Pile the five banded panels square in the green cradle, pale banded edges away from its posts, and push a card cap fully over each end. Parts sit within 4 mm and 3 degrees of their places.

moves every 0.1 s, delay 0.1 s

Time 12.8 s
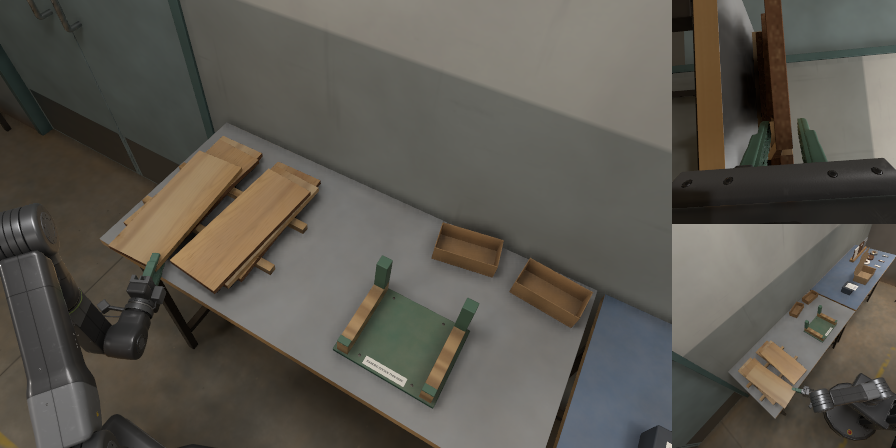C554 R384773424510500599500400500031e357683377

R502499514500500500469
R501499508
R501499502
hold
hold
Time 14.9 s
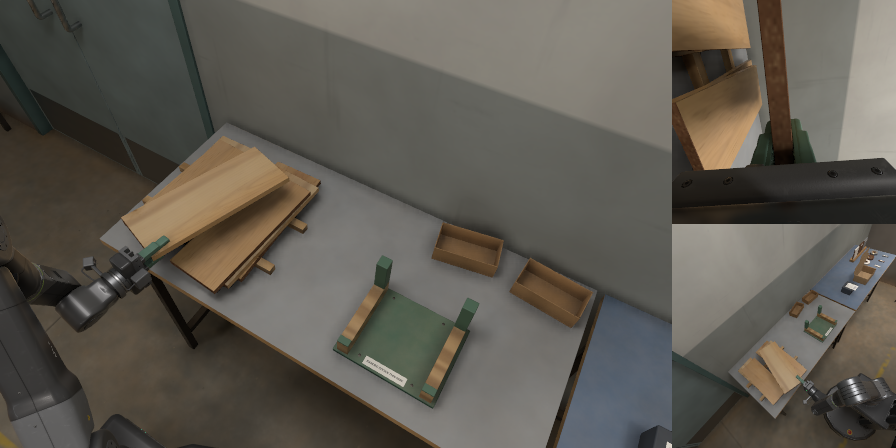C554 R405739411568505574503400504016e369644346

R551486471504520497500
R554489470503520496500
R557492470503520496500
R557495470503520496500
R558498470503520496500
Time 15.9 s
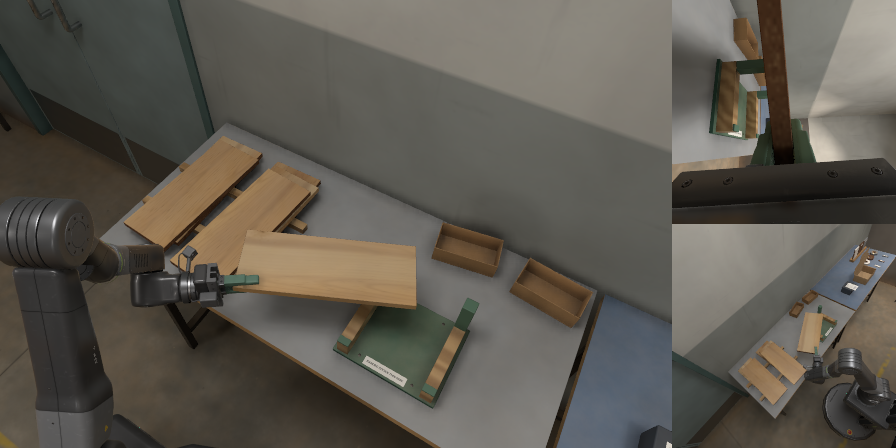C554 R464738381600504502504400501016e402646353

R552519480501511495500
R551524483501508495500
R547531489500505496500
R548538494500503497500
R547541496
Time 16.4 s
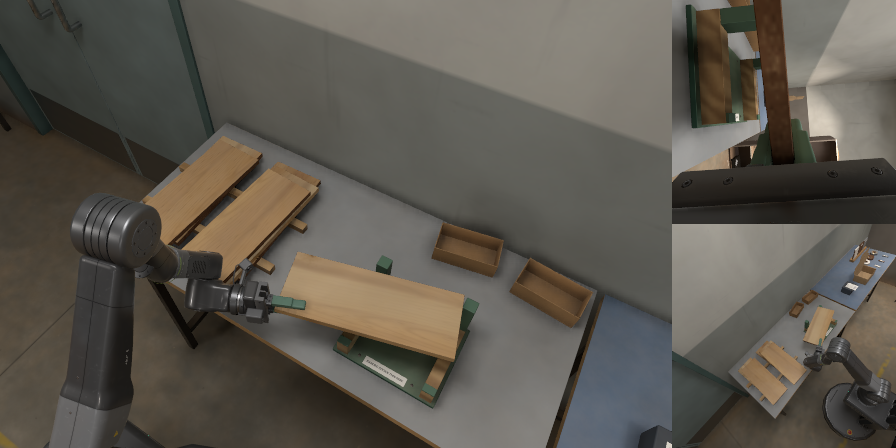C554 R487751373599499486499400500016e421663365

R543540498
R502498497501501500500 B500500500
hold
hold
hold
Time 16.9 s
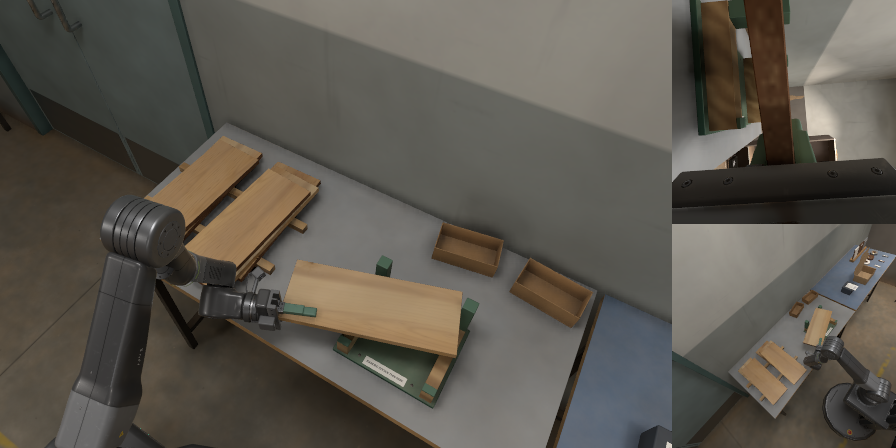C554 R489755373599499486499400500016e422663365

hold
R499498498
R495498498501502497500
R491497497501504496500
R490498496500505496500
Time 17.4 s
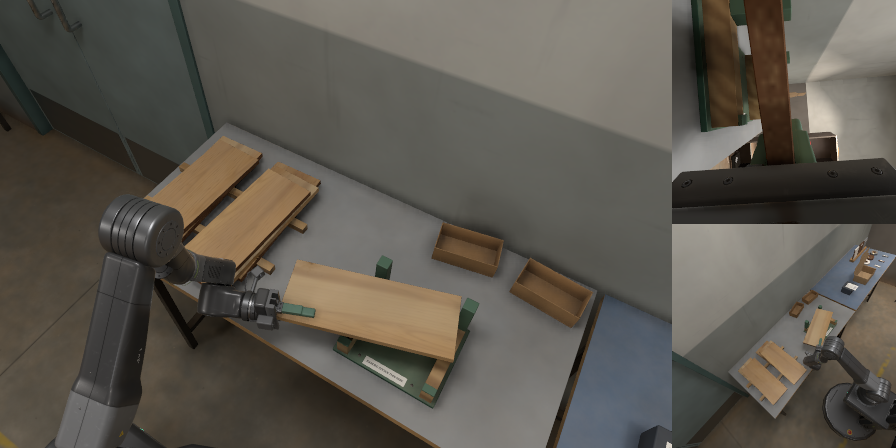C554 R487755372598500482500400500016e420663365

R494499494500508496500
R500500493501510496500
R508503493501510496500
R514505495501510496500
R521507498500508495500
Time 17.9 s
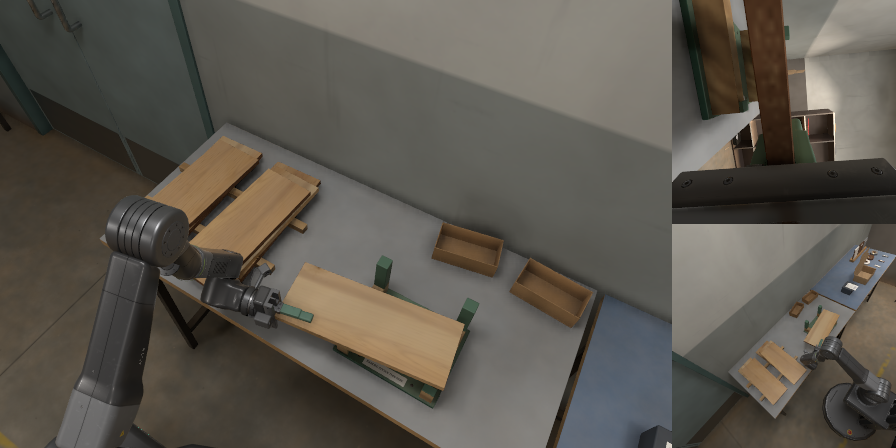C554 R488757369594500465500400499016e422665367

R526509500500506495500
R527511503500503496500
R526511506500502497500
R520509506
R513504504
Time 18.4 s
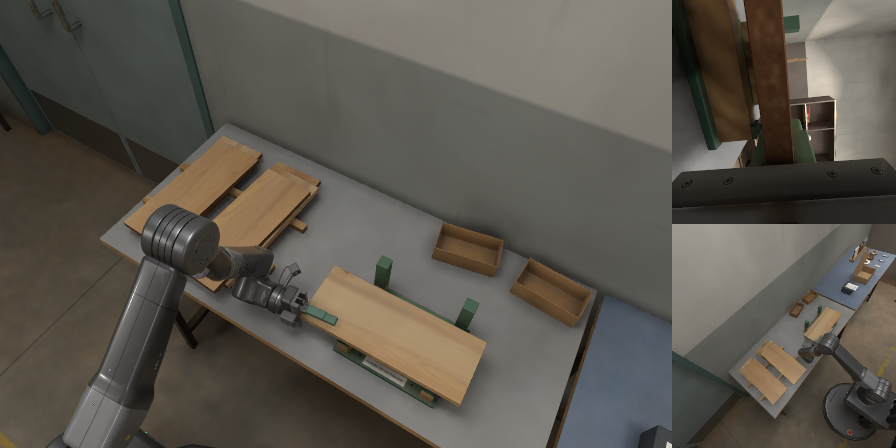C554 R503765371590500457499400499016e434675369

R505500501
hold
R499497499499500496500
hold
R500498500
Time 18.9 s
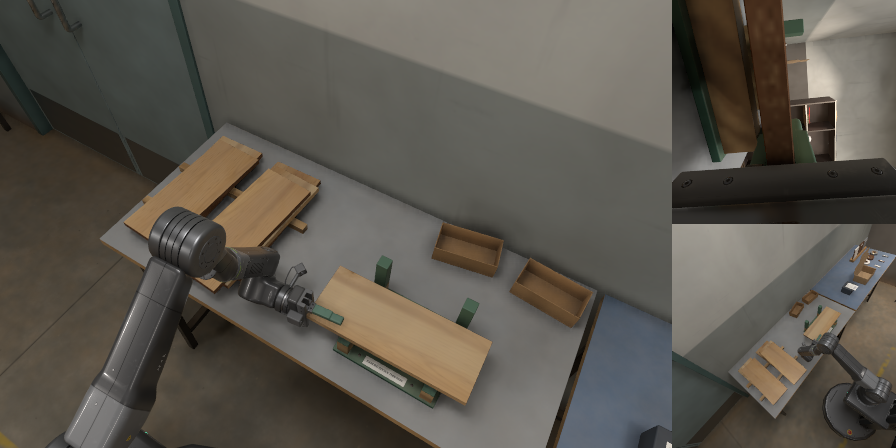C554 R504765372590499457498400499016e435677369

R500500502499501496500
R501502504
R502505506499500497500
R503506507
R503505506499500497500
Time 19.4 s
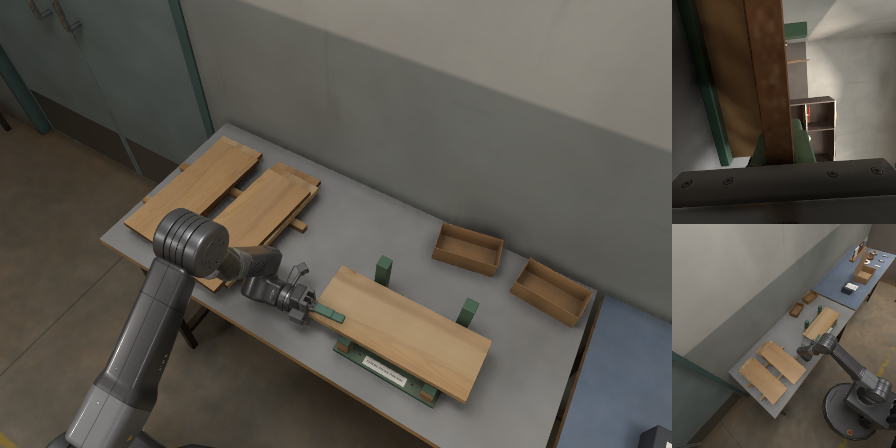C554 R505769375590499456499400500016e436680371

R502503505
R501503502
R500503501
R500502500
R500502500499499500516
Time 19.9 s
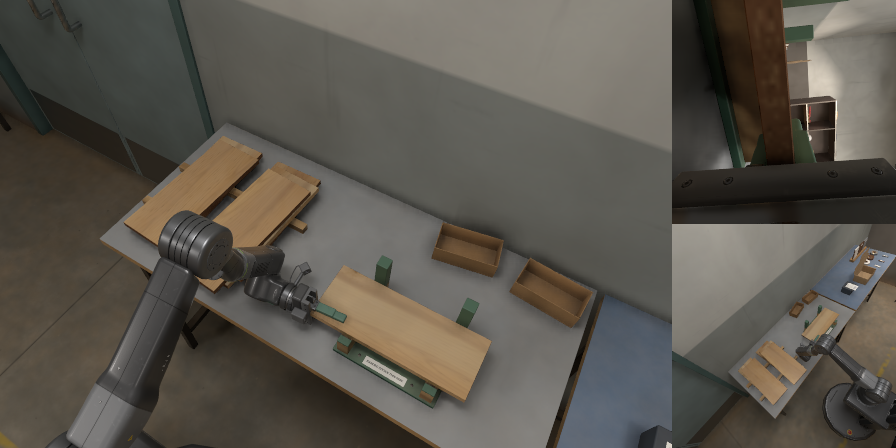C554 R506772376590499456498400500016e437684372

R500501500
hold
hold
hold
hold
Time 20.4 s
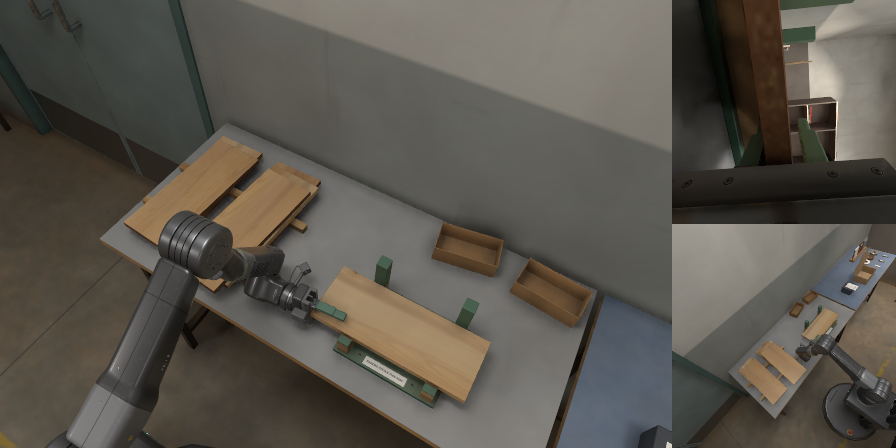C554 R506772376590499456499400500032e437684372

R499500499
R495500501500500500500
R491499504
R489499506
R490499505
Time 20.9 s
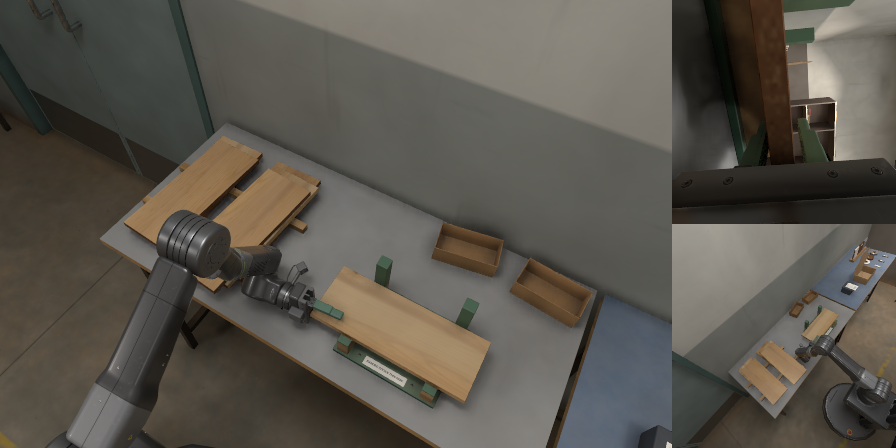C554 R503772378590499456499400501032e435684374

R494500503
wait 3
R500499499500500500468
hold
hold
R499499499
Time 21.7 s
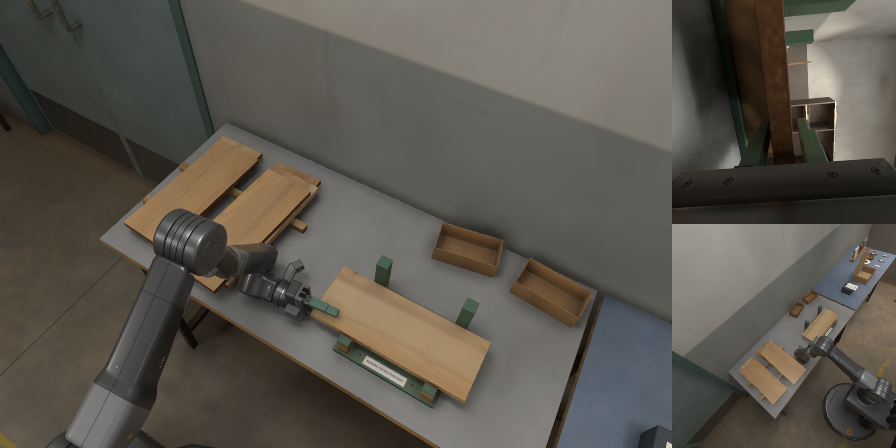C554 R502772379590499456499400501032e434684374

hold
hold
hold
hold
R501499498
R504499497
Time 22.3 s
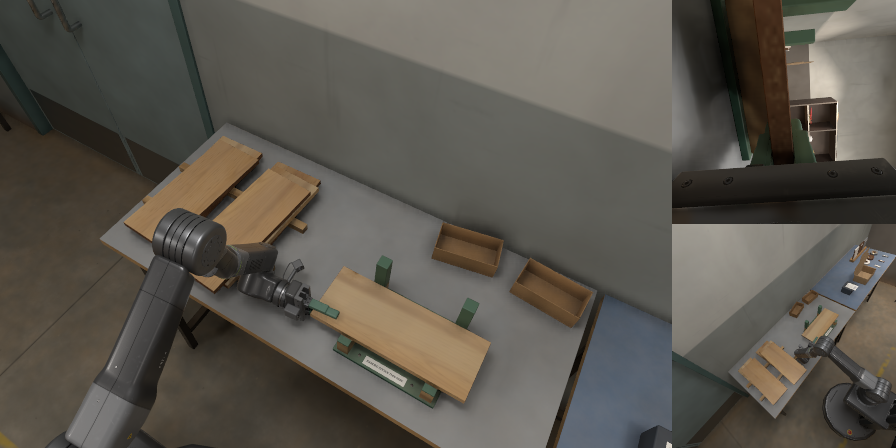C554 R502772379590500456500400500016e434684374

R506499495
R507499494
R506499495499500499516
hold
hold
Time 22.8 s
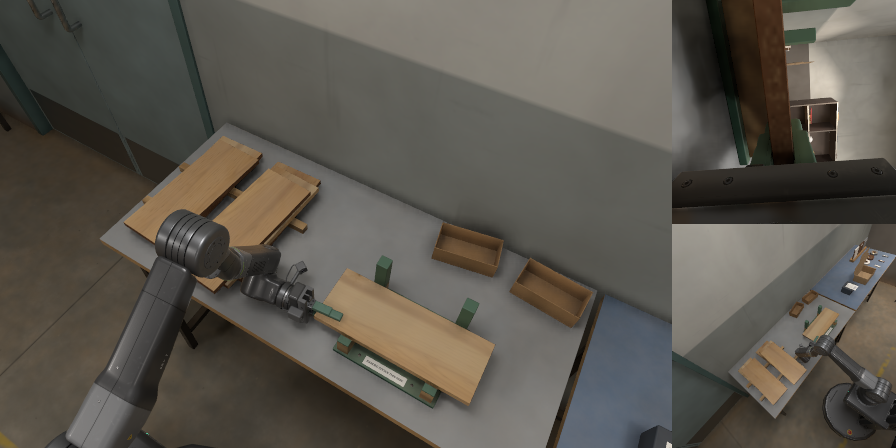C554 R504772377590500456500400500016e436684373

hold
hold
R500499499500501499500
hold
hold
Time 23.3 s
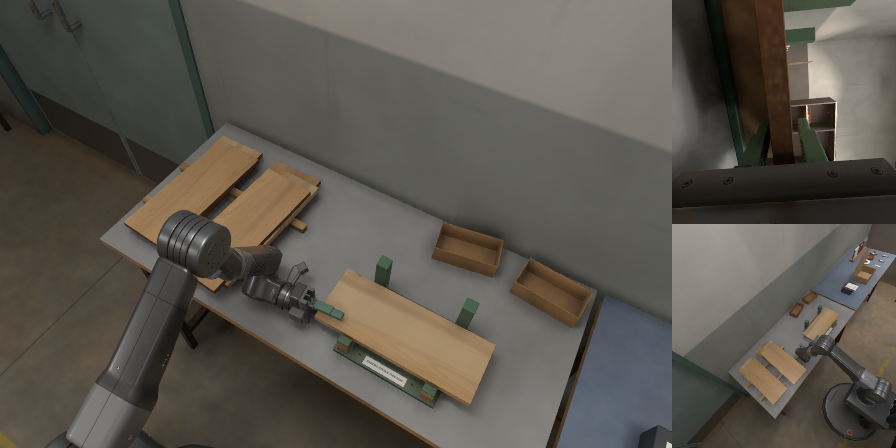C554 R504772377590499456499400501032e436684373

hold
hold
R499499500
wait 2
R499499499
hold
R499499498
R496499493
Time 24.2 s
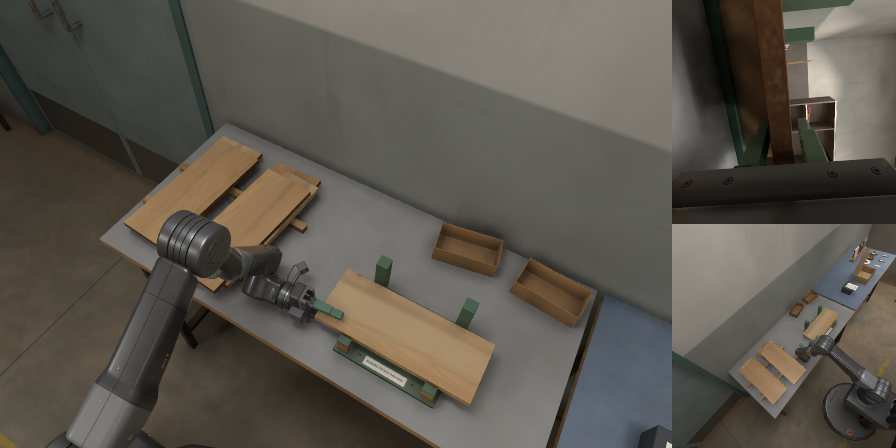C554 R504772377590499456499400501032e436684373

R492499487
R485499478500499500500
R478497472500499500504
R471488478499497500500
R466480490499495500507
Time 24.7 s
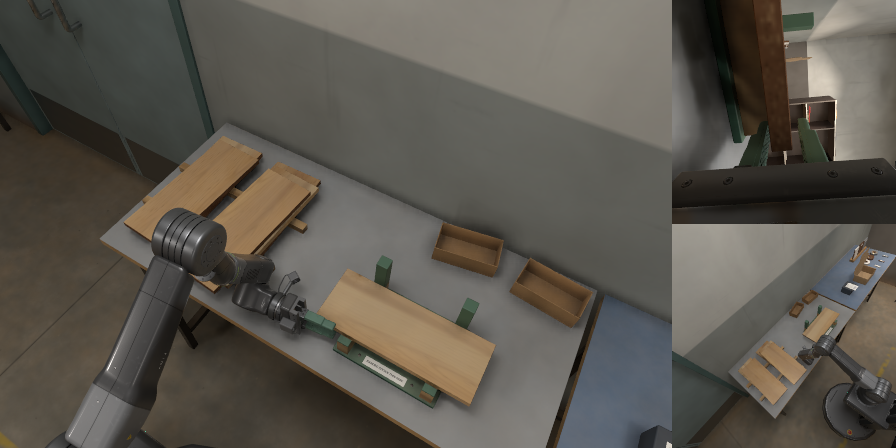C554 R496771367590499457499400501032e432679372

R461472507498492501500
R458467520497490501510
R453469526496488501500
R450475529495487501504
R448482531494486501500
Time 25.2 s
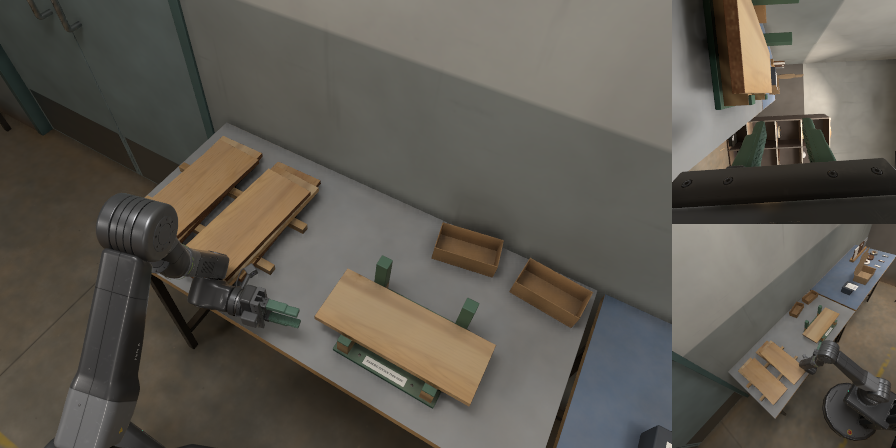C554 R476757374596499473500400505042e414666370

R447488532494486501503
R446494532493486501500
R445498532493486500504
R445500532495486500500
R444500532496487500500
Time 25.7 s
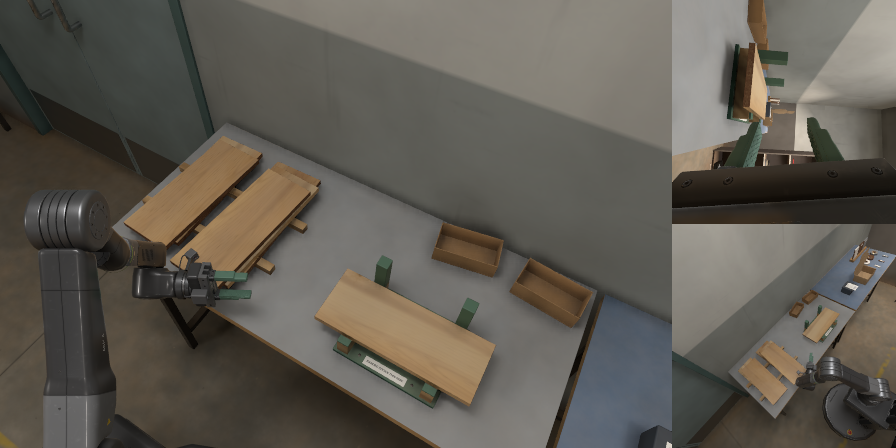C554 R443752393600498502498402519053e384661369

R444500532496487500500
R444501532497488500500
R445503531498489500500
R445505531498489500500
R445507531499490500500
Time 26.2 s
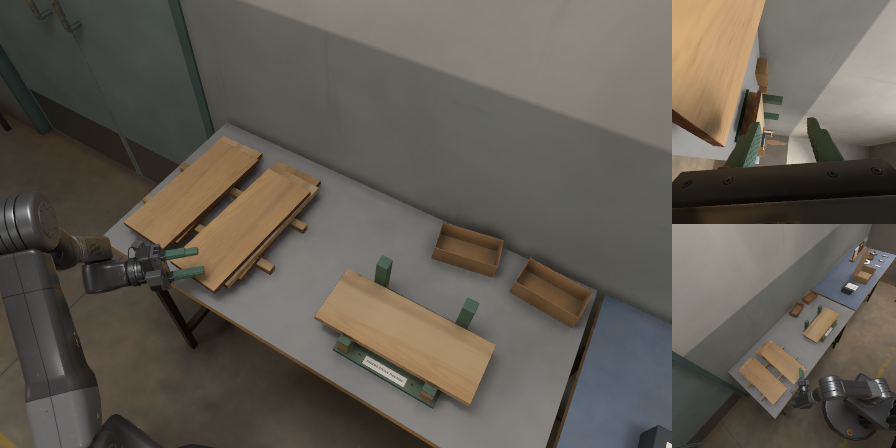C554 R412753411597499524493403524053e364665367

R445508531500491500500
R445510531501491501500
R445512530502492502500
R446515529504492503500
R447516530505492503500
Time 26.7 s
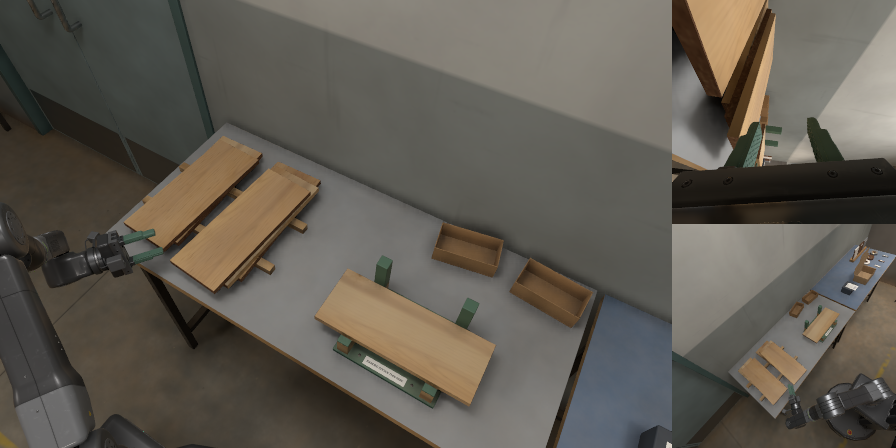C554 R381759429592500539491403521053e347676368

R447517530507493504500
R447518529508493505500
R449518527508494505500
R454516525507495505500
R466512519506496504500
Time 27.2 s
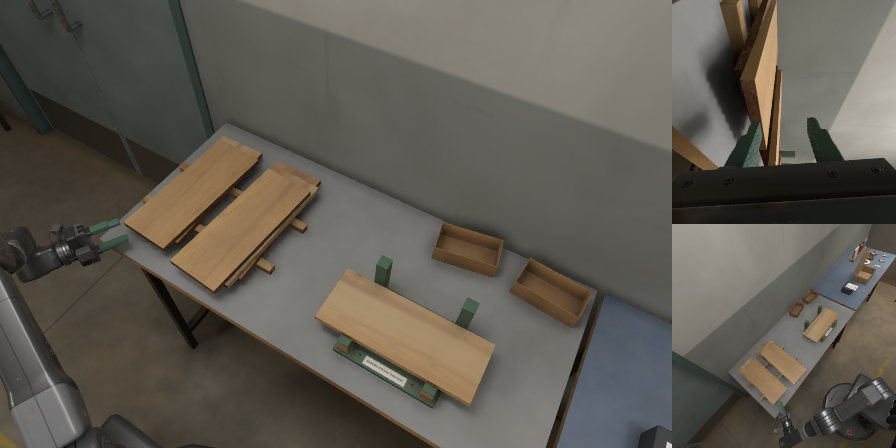C554 R352769444586501550497400508053e333693369

R480507512504497503500
R491503506502498502500
hold
hold
hold
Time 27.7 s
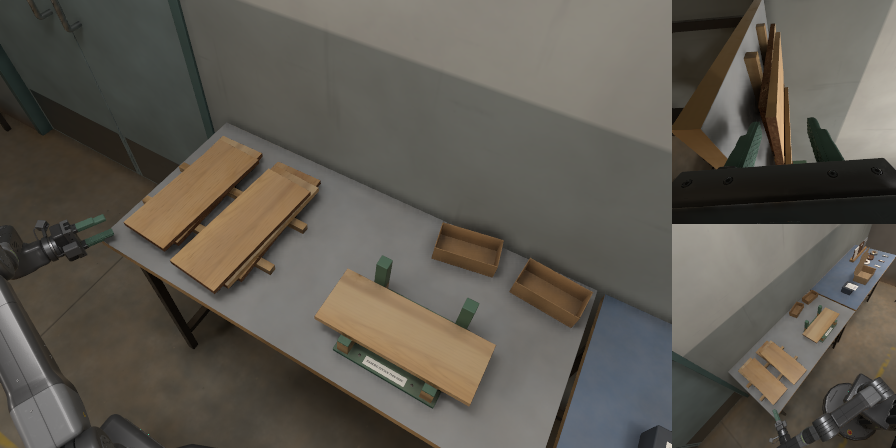C554 R344772449585502553501400503053e331698369

hold
hold
R502499499
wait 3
R505501500
R510503502
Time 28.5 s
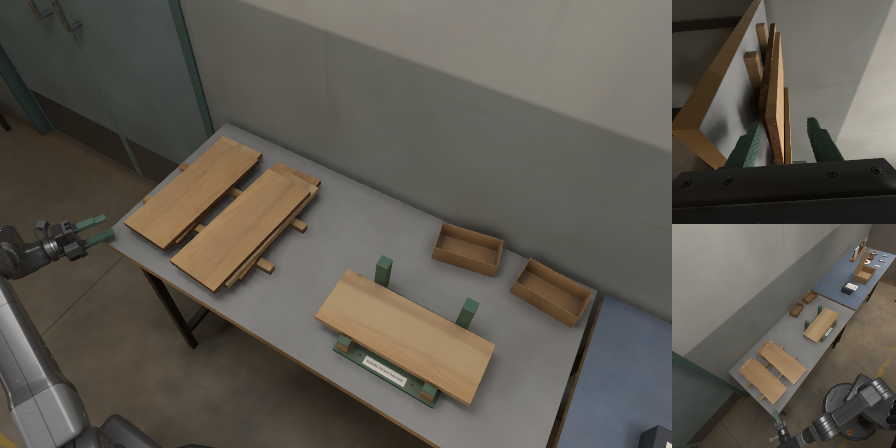C554 R345772449584502553501400503053e331697370

R515504505501499500500
R518504507
R519503508500499500500
R518501509
R513499507
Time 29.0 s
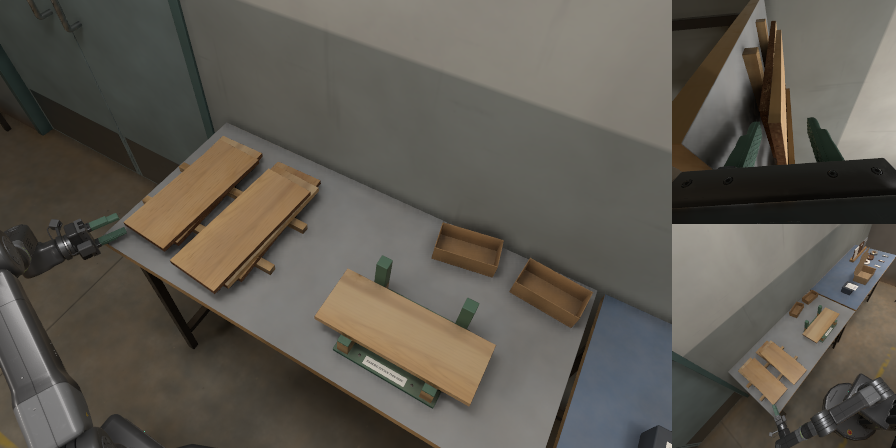C554 R352774453584502554501400502053e335698372

R509499504
R504499502
hold
hold
R500499498500500501460
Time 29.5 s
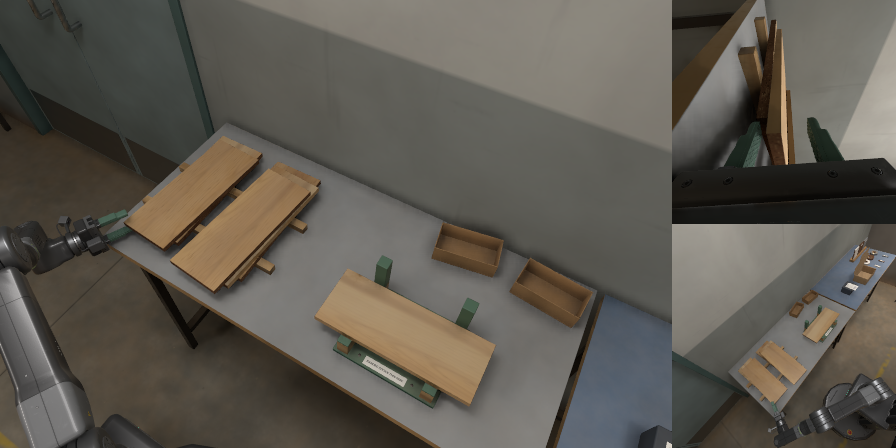C554 R356774455584502555501400502053e338698374

R500499498500500501460
R500499499500500500460
hold
R501499499500500500460
R501498499501500500474
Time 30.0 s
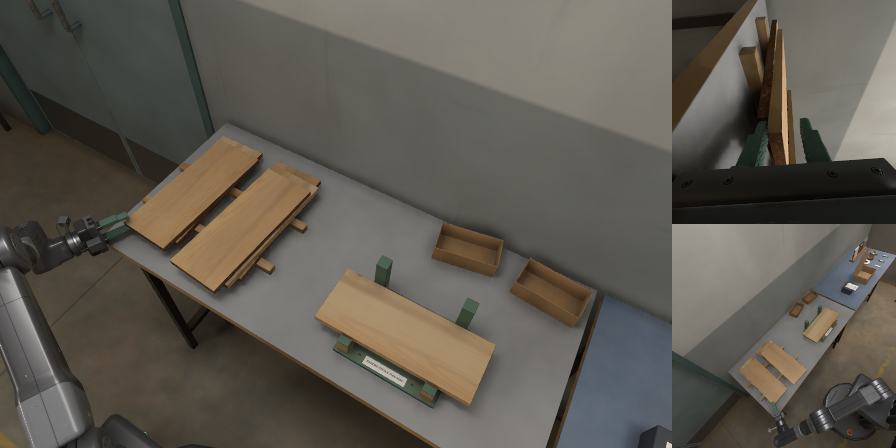C554 R356775455584503555501400503017e338698374

hold
hold
R499497498
R495497495
R490498492
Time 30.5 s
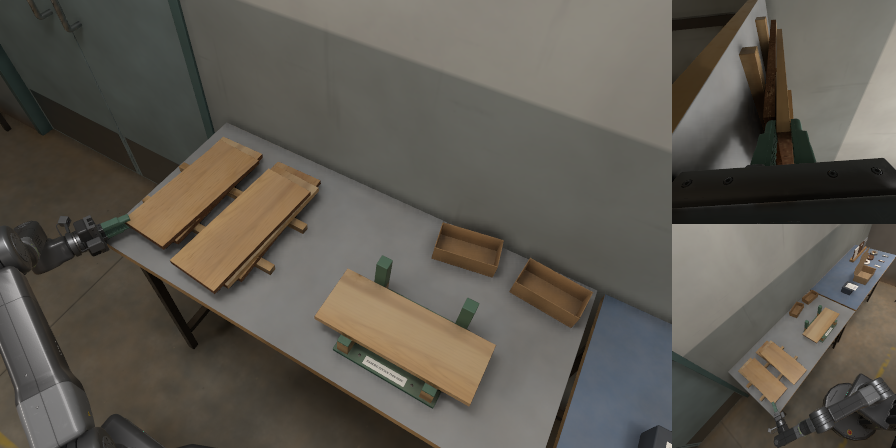C554 R356775455584503555502400502016e337697373

R485499489
R483499488
R484498489
R488498491500500500538
R494498494
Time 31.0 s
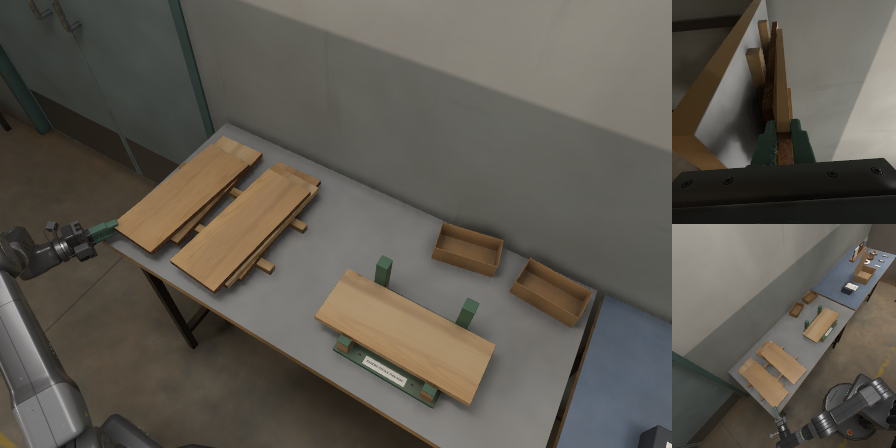C554 R348775450584502554501400502016e332698370

hold
hold
hold
hold
R500500499
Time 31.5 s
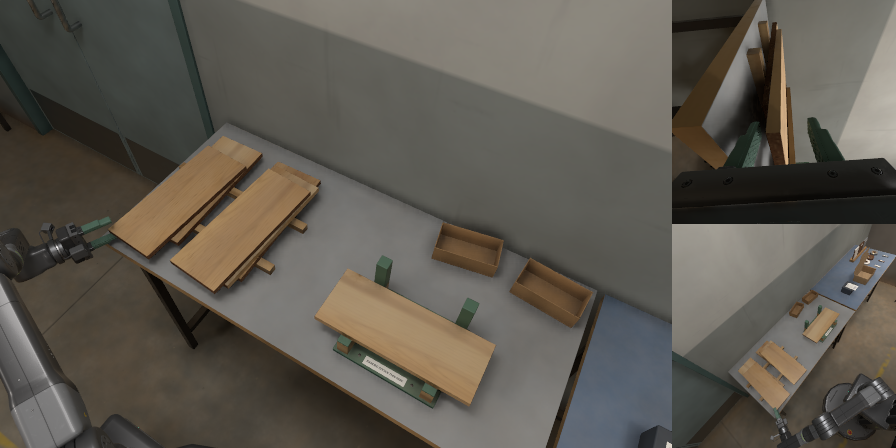C554 R347774449584502554501400502054e332698370

hold
hold
hold
R506499503
R512499507
R516499509
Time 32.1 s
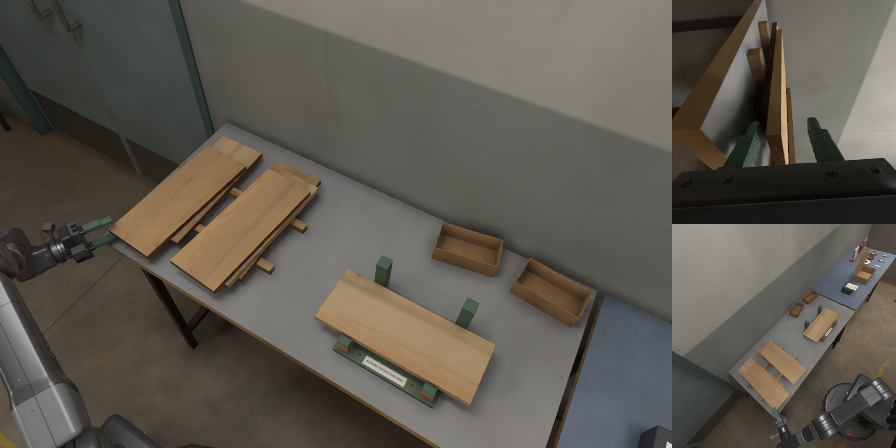C554 R349774451584502554501400502054e333698371

R518499510
R517499510
R513499508
R507499504
hold
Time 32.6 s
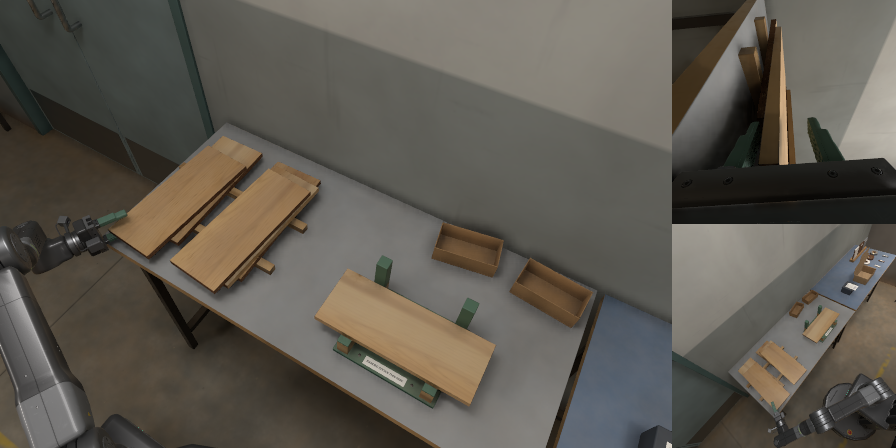C554 R356774456584502554501400502054e338698374

hold
R500499499500499500460
R501499499500499500460
R501498498500500500460
R500498499500501500460
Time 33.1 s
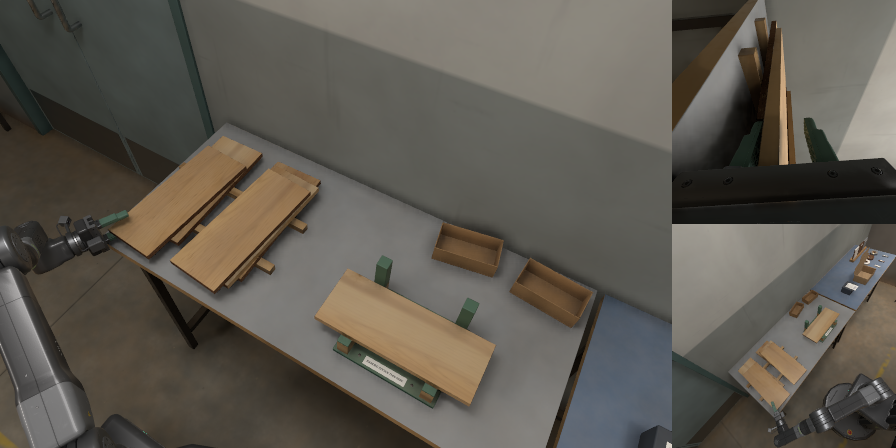C554 R357775455584502555501400502024e338698374

R500498499500500500476
hold
R500498499500500500500
R500498499
R500496499
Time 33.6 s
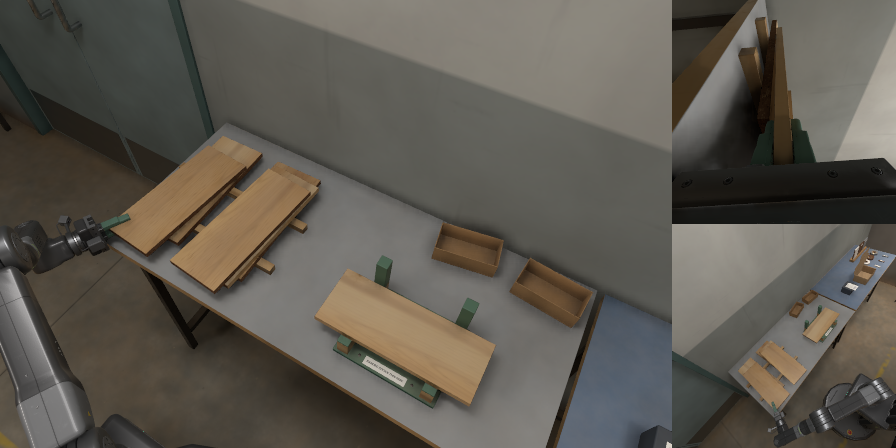C554 R356775456584503555502400502016e338698374

R501492498
R501484498501500499500
R500476499
R500466499504500497500
R501459499506500494500
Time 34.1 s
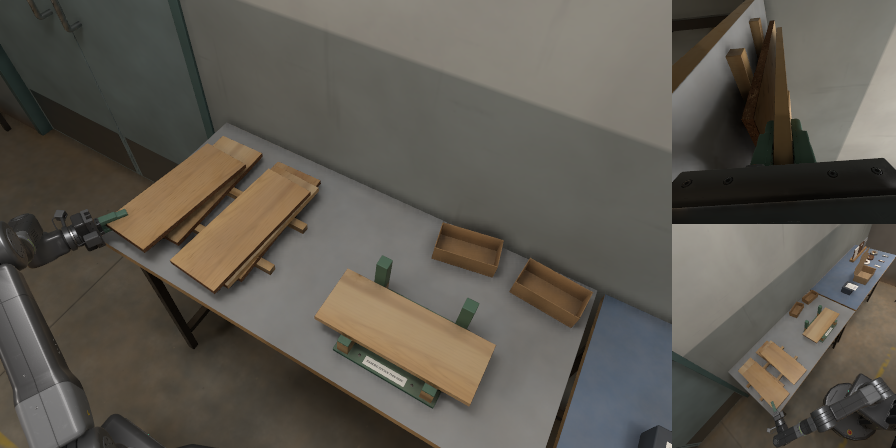C554 R356766456583505555504400504016e339689372

R500457499
R500461499
R500470498
R501478499503500496500
R500487499
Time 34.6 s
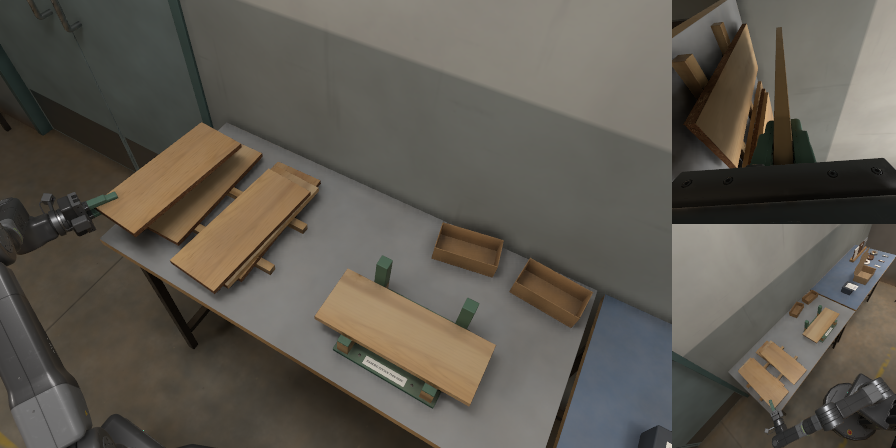C554 R356749456584502555502400501016e342679367

R500492499503500496500
hold
R501497498503500496500
hold
hold
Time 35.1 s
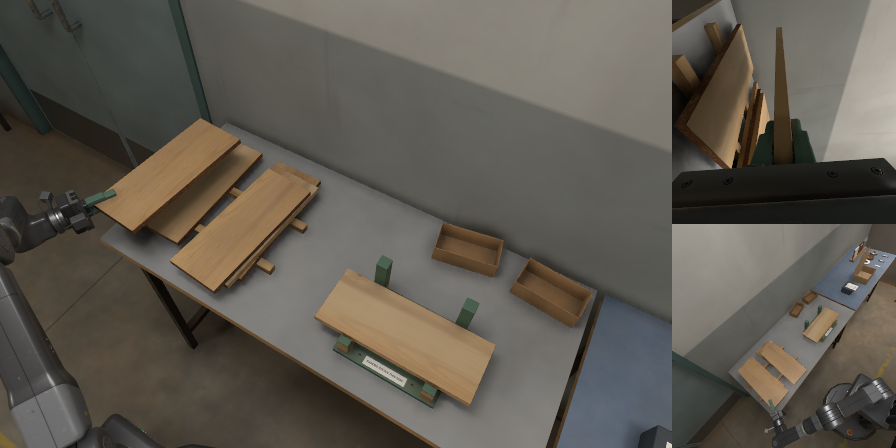C554 R356748455584501555500400501016e342679367

R500496499503500496500
B500499501
B501493501
B503482500
B504469499
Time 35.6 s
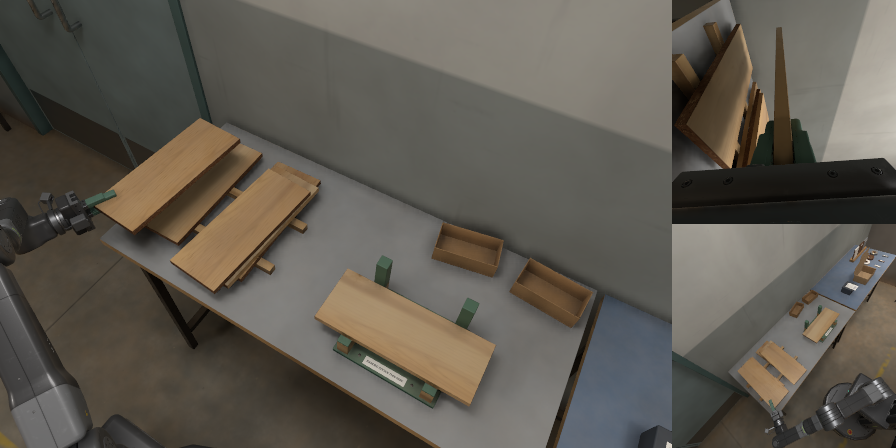C554 R358748454583500555500400500016e345679366

B506457500
B507448500
B508442500
B508438500
B509438500
